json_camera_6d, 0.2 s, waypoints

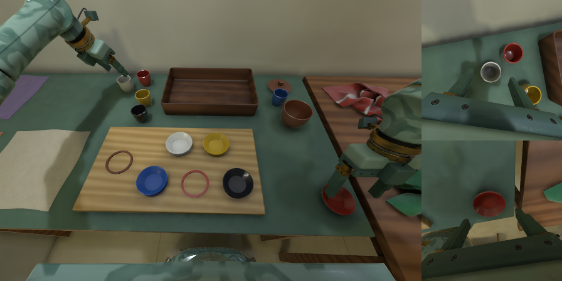R 325 116 370, -1 81 58, 100 1 1, 94. L -342 -254 584, 16 23 96, 90 36 -24, 72. Base. Head 0 56. Camera 439, 0 -56 -83
{"right": {"position": [0.325, 0.116, 0.370], "rotation": [-0.001, -0.583, 0.813, 1.000, 0.011, 0.009], "gripper": 0.094}, "left": {"position": [-0.342, -0.254, 0.584], "rotation": [0.403, -0.902, 0.151, 0.901, 0.363, -0.239], "gripper": 0.072}, "base": [0.000, 0.000, 0.000], "head": [0.000, 0.978]}

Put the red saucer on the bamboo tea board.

{"right": {"position": [0.325, 0.118, 0.372], "rotation": [0.000, -0.583, 0.812, 1.000, 0.009, 0.006], "gripper": 0.094}, "left": {"position": [-0.343, -0.254, 0.584], "rotation": [0.403, -0.902, 0.151, 0.901, 0.363, -0.238], "gripper": 0.072}, "base": [0.000, 0.000, 0.000], "head": [0.000, 0.978]}
